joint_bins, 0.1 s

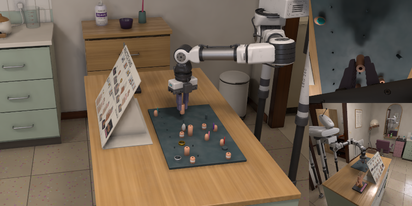R joints -69 97 95 110 -95 -83 40, 696 120 78, 0 0 -100, -99 -17 0, 18. Torso joints 668. Base. Camera 1308 1527 825, -30 -85 -43, -94 33 0

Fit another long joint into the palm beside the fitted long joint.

137 133 125 126 122 125 124 1 128 128 128 128
